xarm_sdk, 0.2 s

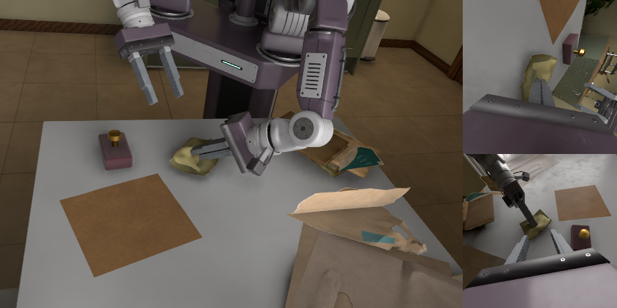R 429 80 112, 22 66 -71, 95 -32 0, 55. L 439 185 18, 7 -81 -59, 5 -58 81, 2. Camera 1051 521 559, -73 -31 -61, -49 86 16
right.set_servo_cartesian([428.8, 80.4, 112.2, 180.0, -44.4, 71.3])
right.set_gripper_position(421)
left.set_servo_cartesian([439.5, 185.2, 17.9, 125.9, 0.1, 4.9])
left.set_gripper_position(12)

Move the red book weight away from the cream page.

right.set_servo_cartesian([470.5, 50.7, 114.8, 179.7, -40.8, 73.5])
right.set_gripper_position(475)
left.set_servo_cartesian([439.4, 185.0, 16.3, 126.1, 0.2, 4.9])
left.set_gripper_position(11)
